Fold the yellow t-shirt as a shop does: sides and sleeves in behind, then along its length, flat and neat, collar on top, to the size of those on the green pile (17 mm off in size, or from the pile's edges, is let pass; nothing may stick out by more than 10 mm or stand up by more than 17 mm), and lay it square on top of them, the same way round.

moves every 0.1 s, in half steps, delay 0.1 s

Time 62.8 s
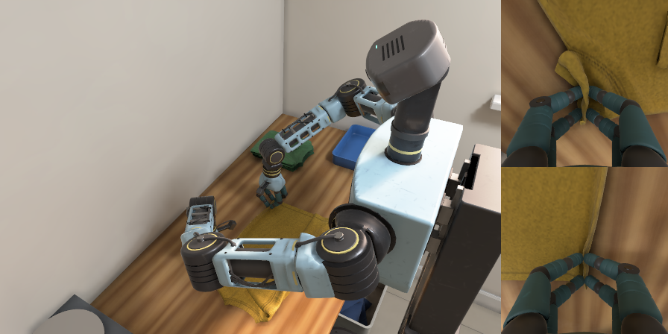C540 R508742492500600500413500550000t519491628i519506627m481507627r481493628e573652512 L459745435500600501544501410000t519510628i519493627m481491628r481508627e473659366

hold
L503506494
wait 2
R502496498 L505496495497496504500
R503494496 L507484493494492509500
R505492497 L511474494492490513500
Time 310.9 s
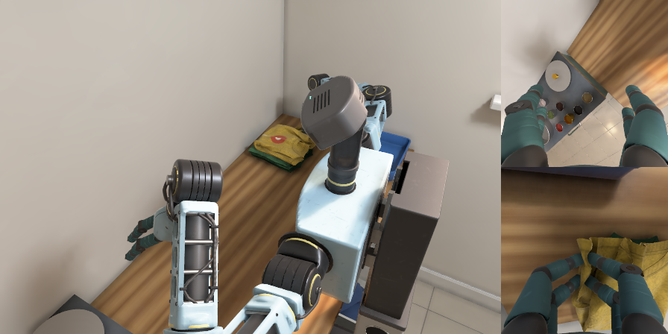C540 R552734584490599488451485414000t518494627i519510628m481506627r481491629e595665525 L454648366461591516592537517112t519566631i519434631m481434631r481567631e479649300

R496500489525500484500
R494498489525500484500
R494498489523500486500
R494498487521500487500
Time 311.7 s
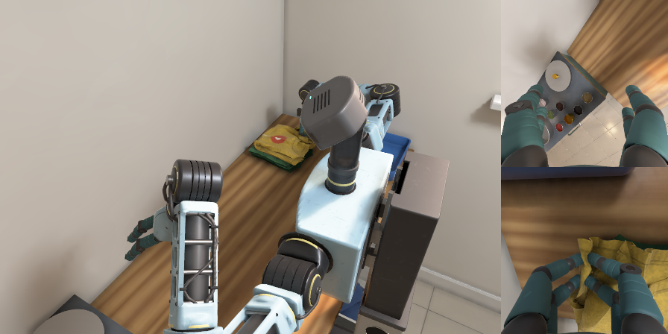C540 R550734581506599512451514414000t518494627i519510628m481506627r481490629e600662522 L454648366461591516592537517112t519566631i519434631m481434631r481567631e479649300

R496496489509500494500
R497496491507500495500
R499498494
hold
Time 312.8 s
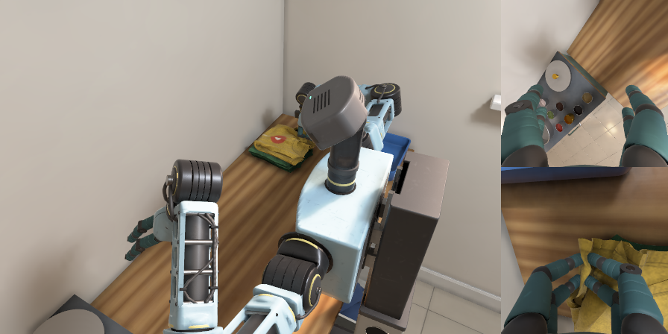C540 R549733579510598517452519415000t518494627i519510628m481506627r481490629e601662522 L454648366461591516592537517112t519566631i519434631m481434631r481567631e479649300

R497496495471502503500t500497501i500496498m500499499r500505497
R499494496473502501500t500488503i500508502m500512503r500492501
R499494496476502500500t500486504i500511503m500515504r500489502
R497496495478502498500t500485503i500514503m500517503r500486502
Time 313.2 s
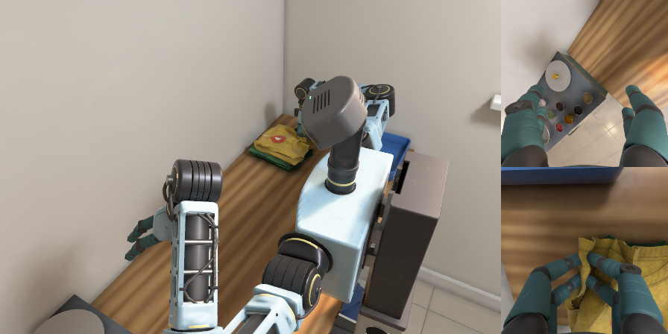C540 R548733578509600501450505413004t518490628i519510628m481508628r481489629e596664525 L454648366461591516592537517112t519566631i519434631m481434631r481567631e479649300

R497496495482502499500t500492501m500511502r500490501
R497496493488502498500t500496500
R497496491t500497500i500505500m500505500r500495500
R499498492500500498500r500497500
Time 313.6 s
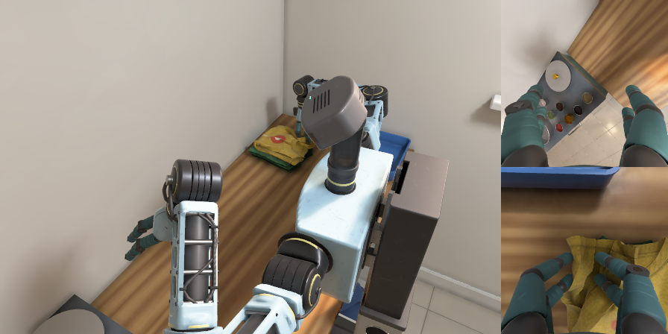C540 R547732578510599490449496414030t518476631i519523631m481523631r481477631e592666527 L454648366461591516592537517112t519566631i519434631m481434631r481567631e479649300

R497498491t500495500i500505500m500505500r500495500
R497498491
R497498491t500495500i500505500m500505500r500495500
R497498491
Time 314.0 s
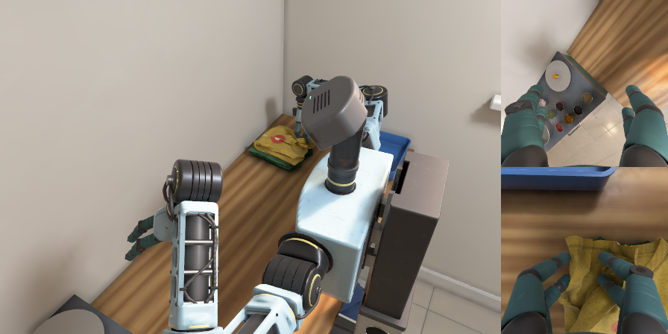C540 R547732577510599490449496414039t518472631i519528631m481527631r481472631e592666527 L454648366461591516592537517112t519566631i519434631m481434631r481567631e479649300

R497498491502500500500t500495500i500505500m500506500r500495500
R497498493
R497498493t500495500i500505500m500507500r500495500
R497498491
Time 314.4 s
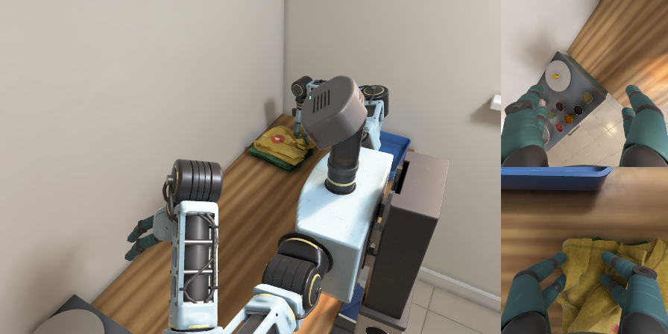C540 R546732576510599490449497414049t518467631i519532631m481532631r481468631e593665526 L454648366461591516592537517112t519566631i519434631m481434631r481567631e479649300

R497498491m500503500
R497498491
R497498493500500498500
R499498494
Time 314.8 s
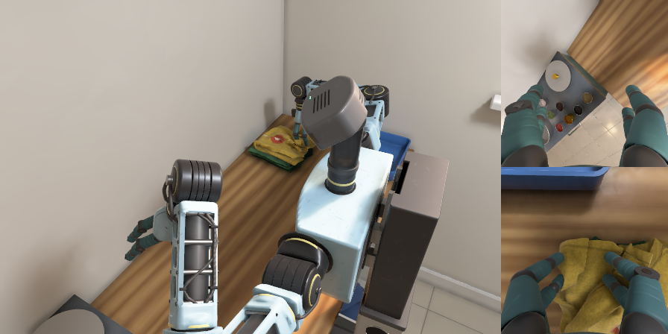C540 R546732574510599491449497414055t518464631i519535631m481536631r481464631e593665526 L454648366461591516592537517112t519566631i519434631m481434631r481567631e479649300

hold
hold
hold
R502494498499500504500
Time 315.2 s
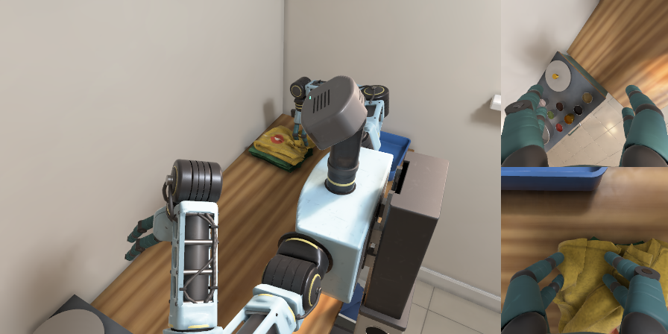C540 R546732574511599491449498414055t518464631i519535631m481536631r481464631e593665526 L454648366461591516592537517112t519566631i519434631m481434631r481567631e479649300

R502488500497500506500
R504482501494500509500
R508478501494500511500
R512478502491500515500
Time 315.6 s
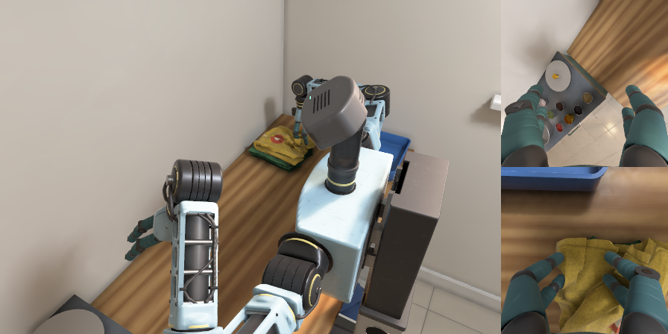C540 R546730574508599489449494414055t518464631i519536631m481536631r481464631e594665526 L454648366461591516592537517112t519566631i519434631m481434631r481567631e479649300

R513480504491500517500
R515486505488502520500
R517490505486502520500
R514494503489500514500
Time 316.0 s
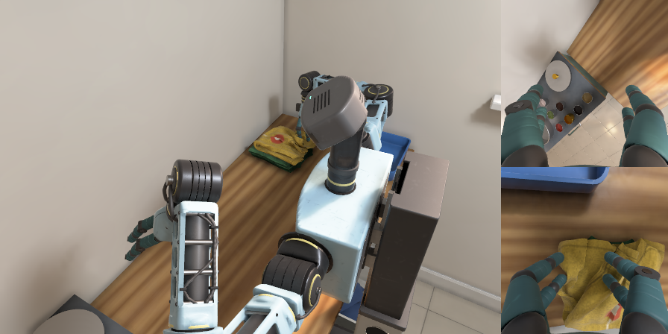C540 R548727575498598483450484415055t518464631i519536631m481536631r481464631e596664525 L454648366461591516592537517112t519566631i519434631m481434631r481567631e479649300

hold
hold
hold
hold
hold
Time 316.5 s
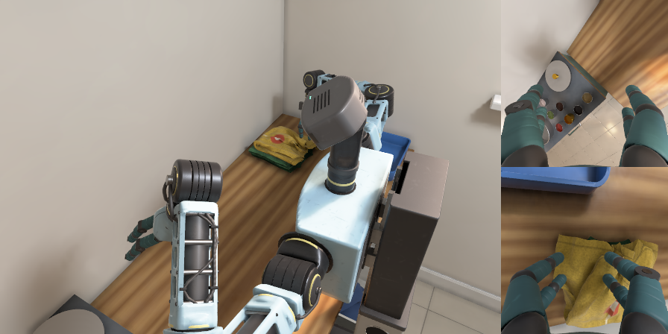C540 R549727575493598479451478415055t518464631i519536631m481536631r481464631e596664525 L454648366461591516592537517112t519566631i519434631m481434631r481567631e479649300

R510502500494500509500
R520504504487500518500
R530508505481500525500
R533510506481500527500
R538514505481500525500
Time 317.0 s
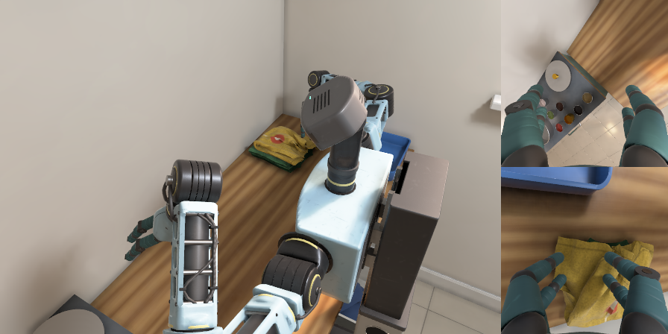C540 R551728576486595473453469417055t518464631i519536631m481536631r481464631e596664525 L454648366461591516592537517112t519566631i519434631m481434631r481567631e479649300

R538516505482500523500
R536520504484500521500
R532522504486500520500
R528520503489500516500
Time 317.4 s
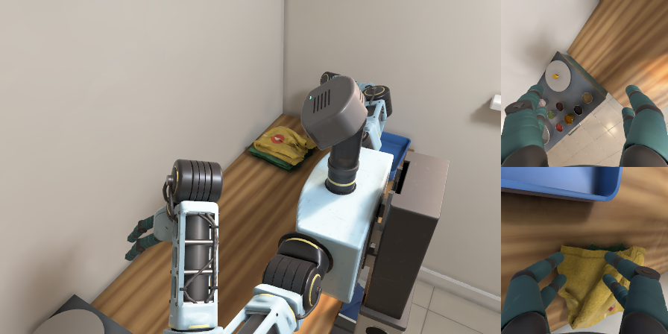C540 R557731577472588462459454421055t518464631i519536631m481536631r481464631e594666526 L454648366461591516592537517112t519566631i519434631m481434631r481567631e479649300

R524516502492500513500
R516510501
hold
hold
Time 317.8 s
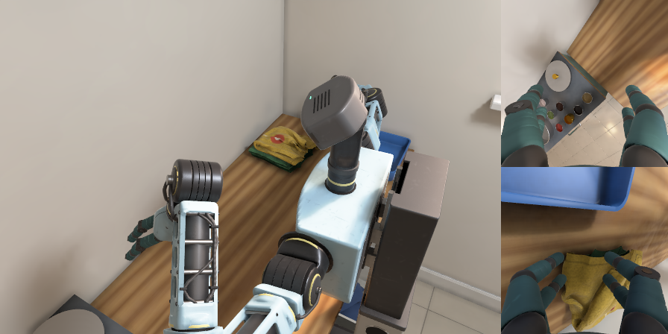C540 R561734577465583457463446424055t518464631i519536631m481536631r481464631e590668527 L454648366461591516592537517112t519566631i519434631m481434631r481567631e479649300

hold
hold
R502498498502500498500t500503500i500495500m500495500r500505500
R504500501505500497500t500512498i500482497m500482497r500518497
R507500505507500493500t500505500i500496500m500496500r500505500
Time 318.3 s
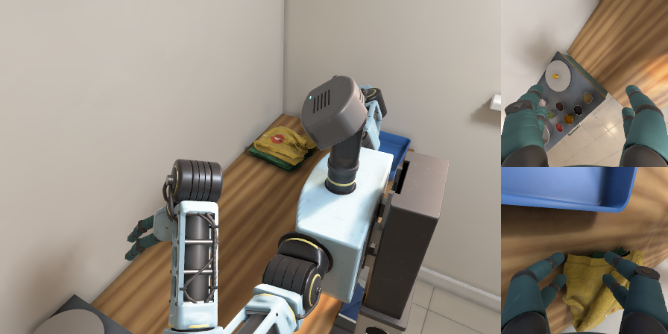C540 R561734577465584458463446424052t518465631i519534631m481534631r481466631e590669527 L454648366461591516592537517112t519566631i519434631m481434631r481567631e479649300

R509502506510500492500t500511498i500485497m500485497r500515497
R509502508512502488500t500500501i500503501m500502501r500497501
R509504506514502488500m500502501
R509504506514502488500t500500501i500500501m500500501r500500501
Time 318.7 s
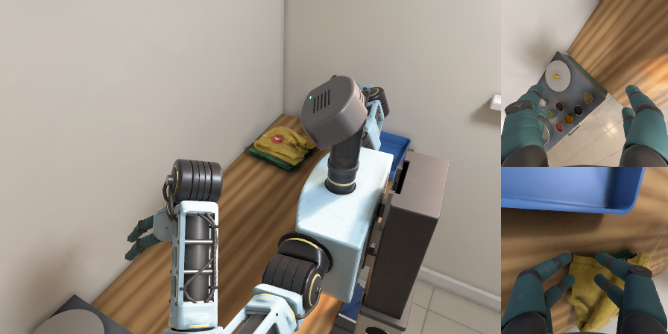C540 R562735579470588463460453421033t518474630i519524630m481523630r481476630e592667527 L454648366461591516592537517112t519566631i519434631m481434631r481567631e479649300

R509506506514500488500i500500501m500501501r500500501
R507506505515502486500i500498500m500498500r500502500
R508508503515502484500t500512497i500483495m500483495r500516495
R506508501515502484500t500505500i500496500m500495500r500504500
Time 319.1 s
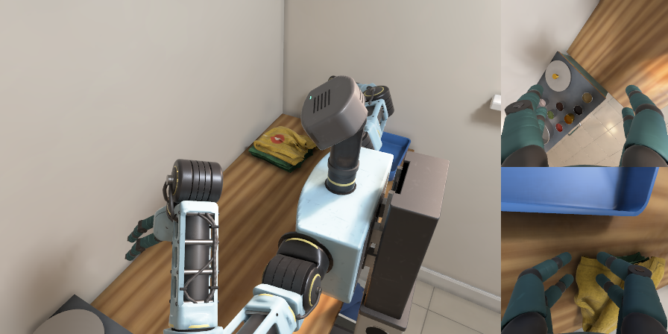C540 R564736580476593471456463418034t518475631i519525631m481524631r481475631e595665525 L454648366461591516592537517112t519566631i519434631m481434631r481567631e479649300

R506510499517502487500t500504499i500494499m500494499r500506499
R505510497515500486500t500510497i500485495m500485495r500515495
R503510496514500488500t500502500i500497500m500498500r500502500
R501510496512500490500t500512496i500483493m500483493r500517493e516498491
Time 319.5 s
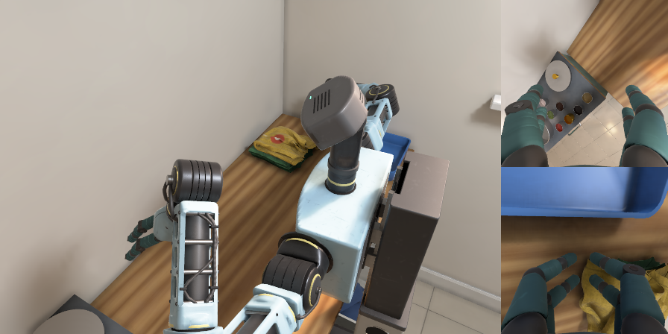C540 R565738581484597479453474416010t518485629i519511628m481511628r481488628e599663524 L454648366461591516592537517112t519566631i519434631m481434631r481567631e479649300

R501510494512500490500t500496503i500508504m500509504r500492504
R501512494512500490500i500509503
R503512494510500490500m500511504
R503512494510500492500
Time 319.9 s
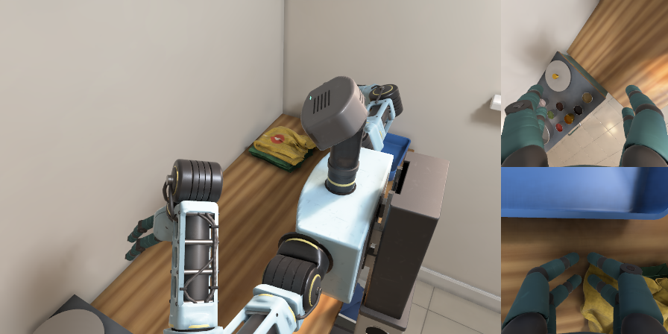C540 R565741580490599486452483414014t518484631i519514630m481514630r481486630e601663522 L454648366461591516592537517112t519566631i519434631m481434631r481567631e479649300

R501510494507500493500
R499510494507500495500
R501508494
R501506496
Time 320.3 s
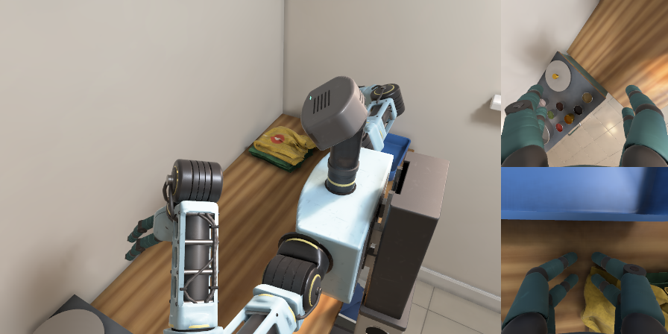C540 R565743580494599490451489414019t518483631i519518631m481518631r481483631e602662521 L454648366461591516592537517112t519566631i519434631m481434631r481567631e479649300

R500504498
R500504498
R500504498
R500504498
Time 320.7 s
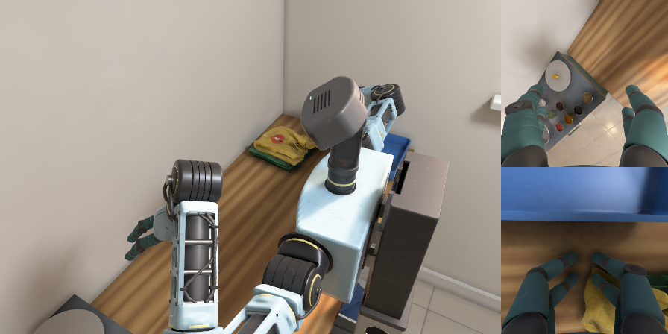C540 R565744580495599491451489414019t518483631i519518631m481518631r481482631e602662521 L454648366461591516592537517112t519566631i519434631m481434631r481567631e479649300

R500504498
R500504498
R500504498
R502506498
R500498498
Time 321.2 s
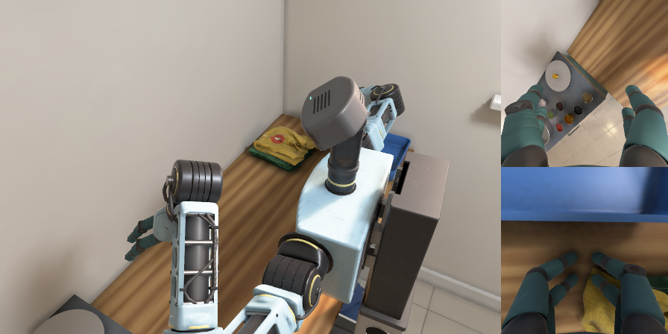C540 R565744579495599491451490414019t518483631i519518631m481518631r481483631e602662522 L454648366461591516592537517112t519566631i519434631m481434631r481567631e479649300

Rt501499500
hold
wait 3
R502496500500502500500
R504494501t499500500
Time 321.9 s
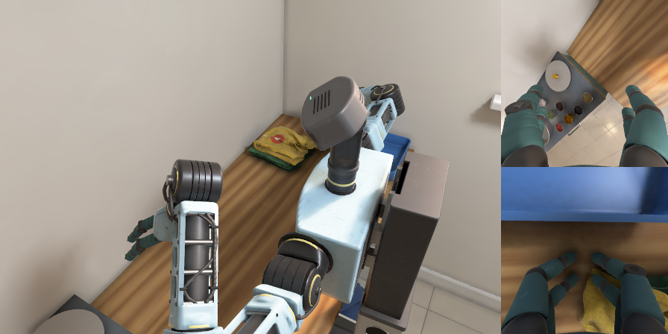C540 R565744579495599491451489414020t519482631i519518631m481518631r481482631e602662521 L454648366461591516592537517112t519566631i519434631m481434631r481567631e479649300

R506490503498504502500
R506486503496504501500
R506484503495504503500t500498500i500503500m500503500r500497500
R504484503495504503500
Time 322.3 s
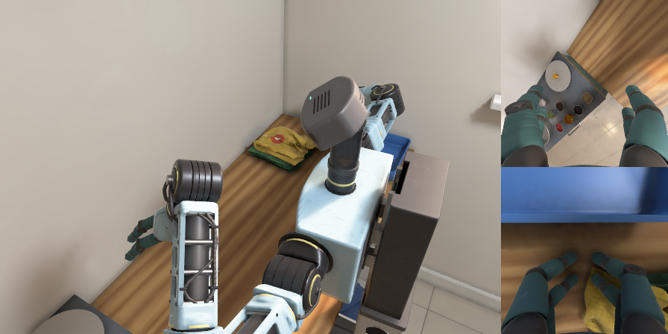C540 R566743580494599490449488415020t518482631i519518631m481518631r481482631e602662522 L454648366461591516592537517112t519566631i519434631m481434631r481567631e479649300

R506486503t500496500i500505500m500505500r500495500
R504486501496504501500t500496500
R504484501496504501500t500497500
R502484500495506503500t500496500i500504500m500504500r500496500
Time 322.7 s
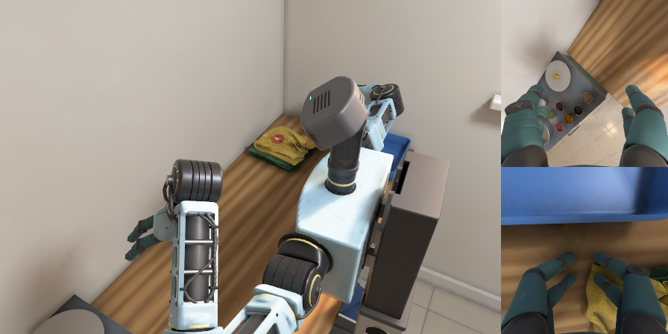C540 R566741581492599487448485416027t518478631i519522631m481522631r481478631e601662522 L454648366461591516592537517112t519566631i519434631m481434631r481567631e479649300

R500484498493506505500
R500484498493506505500i500502500m500502500
R498484498493506505500t500497500i500503500m500504500r500496500
R498484498493506505500i500503500m500503500
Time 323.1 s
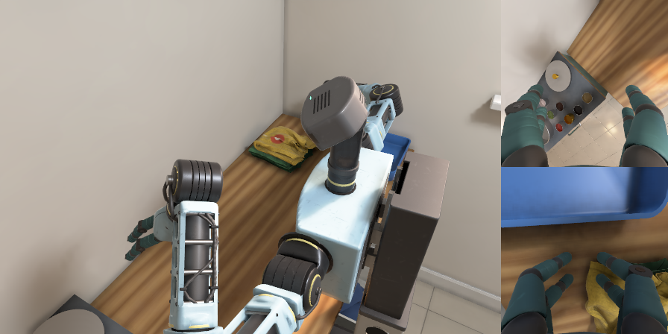C540 R566738581490598484445481419035t518475631i519525631m481525631r481475631e601663522 L454648366461591516592537517112t519566631i519434631m481434631r481567631e479649300

R496484497493506505500
R496484497493508505500t500496500i500504500m500504500r500496500
R494486497493508507500
R494488497491508506500t500495500i500505500m500505500r500495500
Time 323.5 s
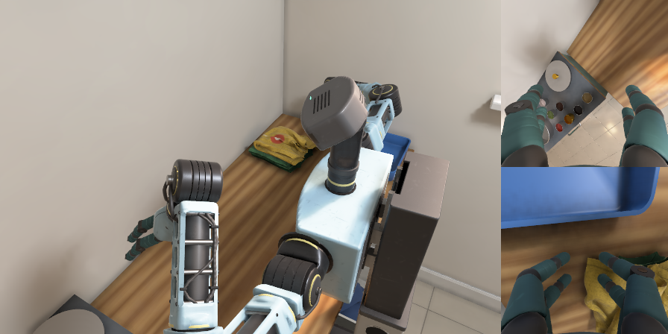C540 R566736581486597481443476421040t518472631i519528631m481528631r481472631e600663522 L454648366461591516592537517112t519566631i519434631m481434631r481567631e479649300

R494490497491508506500
R493494495490510508500t500495500i500505500m500505500r500495500
R491496492492510509500i500504500
R492500490493510507500
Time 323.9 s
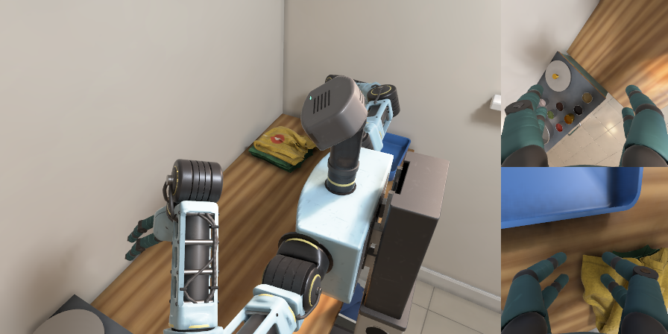C540 R564734580481595476440470426050t518467631i519533631m481533631r481467631e599663523 L454648366461591516592537517112t519566631i519434631m481434631r481567631e479649300

R492502490493510507500
R492504490493510505500
R492504490493508505500
R492504490495508505500
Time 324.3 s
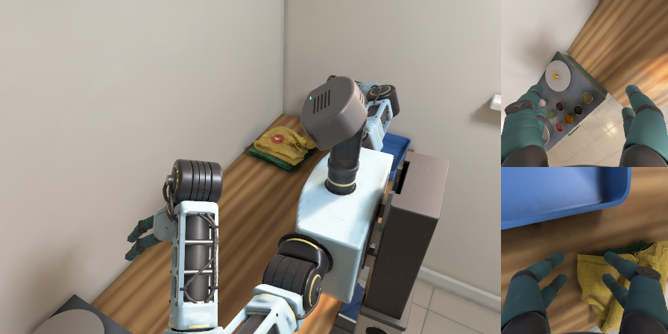C540 R563735579476593473437464431055t518464631i519535631m481535631r481465631e599664523 L454648366461591516592537517112t519566631i519434631m481434631r481567631e479649300

R492504488495506505500
R494506491497506504500
R495506493
hold
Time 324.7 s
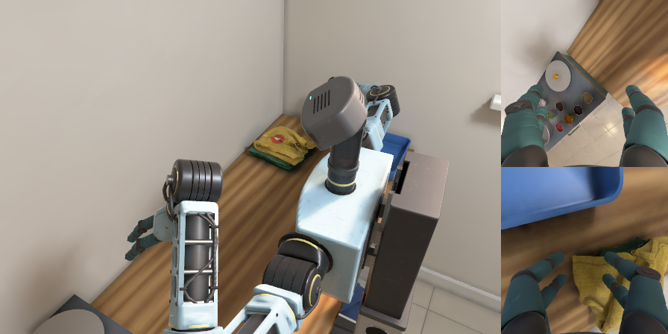C540 R561736577472592471435460435055t518464631i519535631m481535631r481465631e599664523 L454648366461591516592537517112t519566631i519434631m481434631r481567631e479649300

R500504498
R500504498
R500504498
R500504498
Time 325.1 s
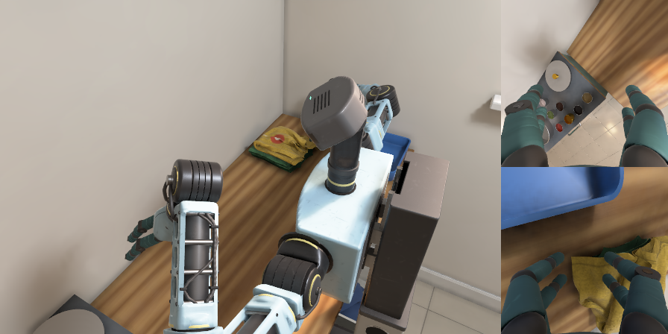C540 R561737577472592472435460436055t518464631i519535631m481535631r481465631e599664523 L454648366461591516592537517112t519566631i519434631m481434631r481567631e479649300

R500504498
R500504498
R500504498
R500504498
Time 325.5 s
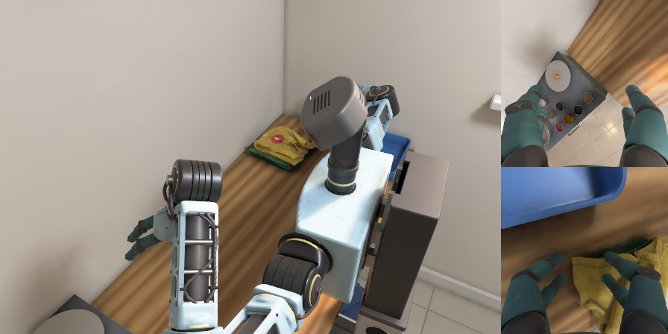C540 R561738577472592472435460436055t518464631i519535631m481535631r481465631e599664523 L454648366461591516592537517112t519566631i519434631m481434631r481567631e479649300

R500504498
R500504498
R500506498
R500498498
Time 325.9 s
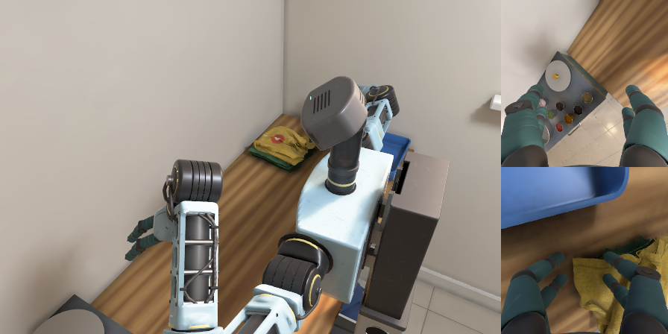C540 R561738577471592472435460436055t518464631i519535631m481536631r481465631e599664524 L454648366461591516592537517112t519566631i519434631m481434631r481567631e479649300

R500498498
hold
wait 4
R499502496500498502500
R497502493m500500501
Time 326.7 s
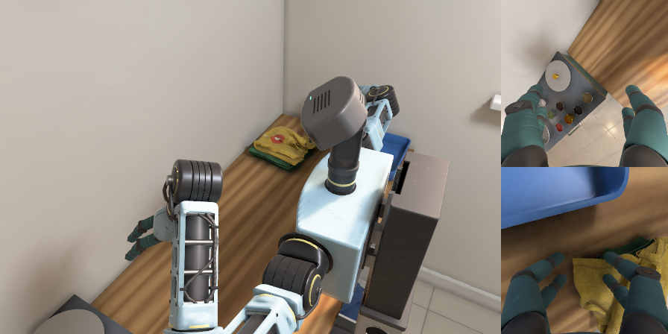C540 R561738577472592472435460436055t518464631i519535631m481536631r481465631e599664524 L454648366461591516592537517112t519566631i519434631m481434631r481567631e479649300

R496502491m500500501
R496502489498500500500
R494502487
R492504486
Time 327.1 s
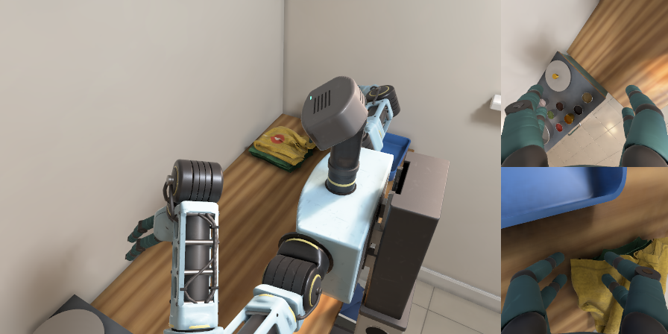C540 R560738576470591471436458436055t518464631i519535631m481534631r481465631e599664523 L454648366461591516592537517112t519566631i519434631m481434631r481567631e479649300

R492504486m500503501
R491504484500498500500
R491504484m500504501
R491504484
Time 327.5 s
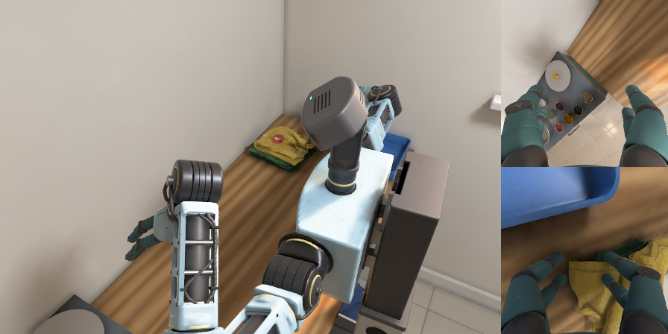C540 R559738574470591470436458436055t518464631i519535631m481534631r481465631e600664523 L454648366461591516592537517112t519566631i519434631m481434631r481567631e479649300

R491504484498500500500
R491504484m500504501
R493502484
R494502487m500504501
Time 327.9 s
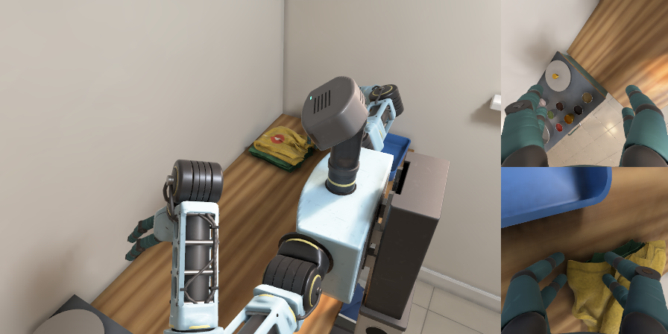C540 R557738572469590470436457436055t518464631i519535631m481535631r481465631e601663522 L454648366461591516592537517112t519566631i519434631m481434631r481567631e479649300

R494502489m500503500
R496502491500500500500
hold
Rm500501500
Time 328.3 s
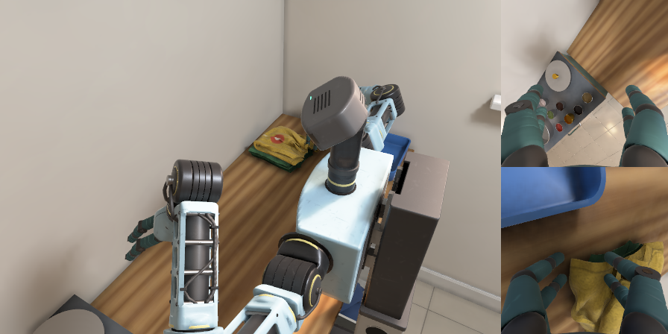C540 R556739570469590469436457436055t518464631i519535631m481538631r481465631e602663522 L454648366461591516592537517112t519566631i519434631m481434631r481567631e479649300

hold
Rm500499500
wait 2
R498502500498496498500t500498500i500502500m500501500r500498500
R498504502494490497500
R497506504492484499500t500497500i500504500m500503500r500496500
R499506506491480503500
